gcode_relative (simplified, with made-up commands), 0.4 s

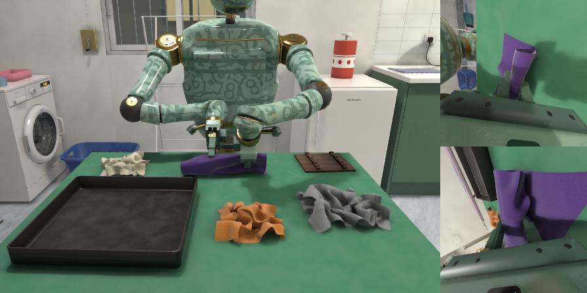R 445 -43 50, 84 2 -55, -55 -2 -84, 40. L 443 72 42, -54 -1 -84, 84 2 -54, 15. Base. Camera 1461 57 479, -93 -7 -36, -7 100 -1

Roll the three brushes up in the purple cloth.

T1 G91 G1 X-10.5 Y0.0 Z-2.0 A0.0 B0.0 C0.0 S30.3
T2 G91 G1 X-10.4 Y0.0 Z-2.1 A0.0 B0.0 C0.0 S7.6
